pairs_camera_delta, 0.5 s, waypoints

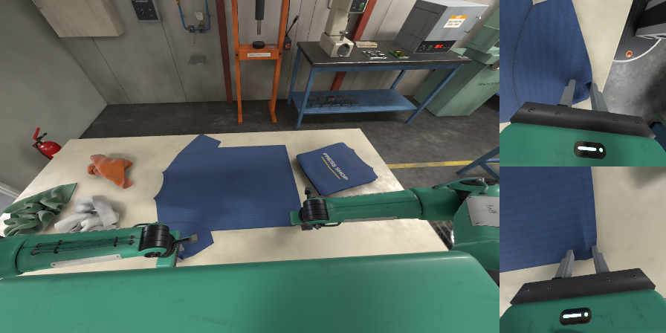R 209 237 717, 0 45 89, 100 -4 3, 36. L -269 338 638, 1 62 78, 5 78 -62, 30. Base. Head -3 52. Camera 1525, 0 -62 -78

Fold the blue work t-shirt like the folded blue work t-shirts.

R: position x=-1 y=+1 z=+0 rotation rx=-0.1 ry=-0.4 rz=+0.3 grip=-7 | L: position x=-1 y=-4 z=+7 rotation rx=+0.2 ry=-0.3 rz=-0.1 grip=-6 | base forward=+0 left=+0 turn_left=+0.0 | head pan=-0.1 tilt=+0.0
